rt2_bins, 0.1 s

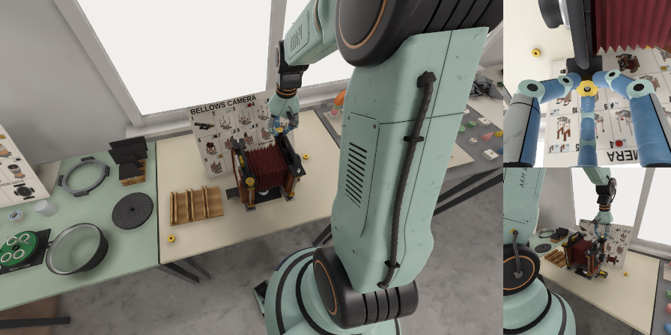R 440 -140 257, 1 0 -100, 73 69 1, 19, tips 0 -17 146, 16 7 146, -15 10 146. Base. Camera 33 177 771, 50 -26 -83, -46 -89 0

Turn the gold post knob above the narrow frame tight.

0 128 128 129 127 128 95 247 128 128 128 128 128 128 128 128 128 128 128 128
